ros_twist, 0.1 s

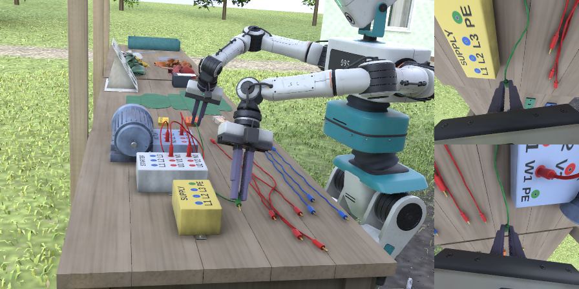R 519 -372 908, 2 -47 -88, 93 -31 19, 11. L 631 365 920, 21 43 -88, -98 6 -21, 12. Base. Camera 1062 1375 1369, -33 -90 -29, -94 32 7

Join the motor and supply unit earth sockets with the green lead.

right_twist: {linear: {x: 0.013, y: 0.051, z: 0.100}, angular: {x: 0.75, y: -0.58, z: -0.52}}
right_gripper: {position: 0.000}
left_twist: {linear: {x: 0.013, y: -0.087, z: 0.103}, angular: {x: -0.89, y: -0.33, z: 0.57}}
left_gripper: {position: 0.000}
cmd_vel: {linear: {x: 0.000, y: 0.000}, angular: {z: 0.00}}
